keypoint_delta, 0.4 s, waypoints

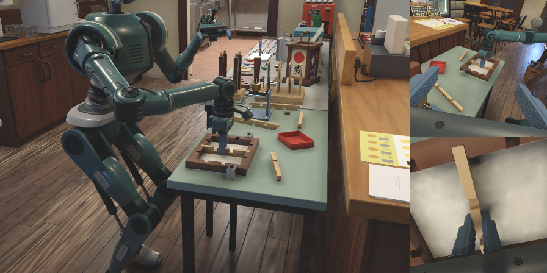R 60 528 1203, 1 100 0, -28 0 -96, 11. L 45 243 1711, 13 21 -97, -99 8 -11, 110. Base. Camera 552, 0 37 93, 100 0 0

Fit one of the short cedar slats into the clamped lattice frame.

R500501500504500515496500486 B500500500
